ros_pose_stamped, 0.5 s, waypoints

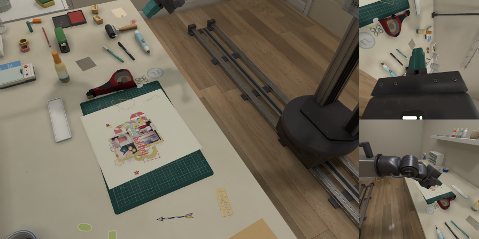R 912 -217 260, 83 0 -56, 56 0 83, 0. Base. Camera 1183 625 749, -27 -59 -76, -91 41 0
pose: {position: {x: 0.9118, y: -0.2169, z: 0.2596}, orientation: {x: 0.624, y: 0.624, z: 0.331, w: 0.334}}
gripper: {position: 0.0000}
base: {forward: 0.0000, left: 0.0000, turn_left: 0.000}

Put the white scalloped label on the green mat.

pose: {position: {x: 0.9120, y: -0.2168, z: 0.1286}, orientation: {x: 0.627, y: 0.627, z: 0.325, w: 0.327}}
